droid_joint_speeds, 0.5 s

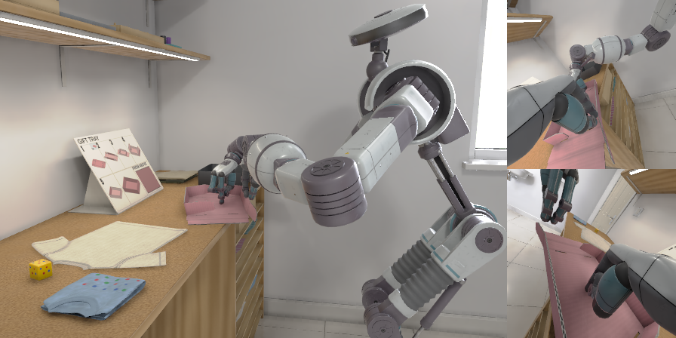R joints 56 32 -23 107 73 -70 -35, 695 -87 20, 10 28 -95, 36 88 30, 0, tips 30 54 100, 27 52 150, 8 54 93. L joints 78 60 -61 132 71 -42 -2, 551 53 84, 12 -27 -95, -37 88 -30, 0, tips 21 -50 153, 30 -65 155, 6 -63 154. Torso joints 393. Base. Camera 310 1510 428, 16 -97 -17, -99 -16 0

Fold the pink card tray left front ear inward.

[0.00, 0.00, 0.00, 0.00, 0.00, 0.00, 0.00, 1.00, 0.000, 0.000, 0.000, 0.000, 0.003, 0.000, 0.000, 0.000, 0.000, -0.21, 0.08, -0.04, 0.10, -0.23, 0.12, 0.05, 1.00, 0.000, 0.000, 0.000, 0.000, 0.000, 0.000, 0.000, 0.000, 0.000, 0.000, 0.000, 0.000, 0.000]
